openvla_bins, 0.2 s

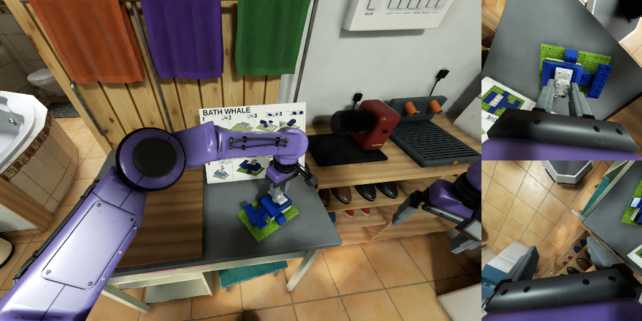R 398 151 413, 0 72 70, -82 -39 41, 94. L 126 103 642, 0 72 70, -83 39 -40, 30. Base. Camera 634, 0 -71 -70

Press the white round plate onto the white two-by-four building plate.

128 128 128 128 128 128 255 128 132 132 128 128 128 0 128 128 128
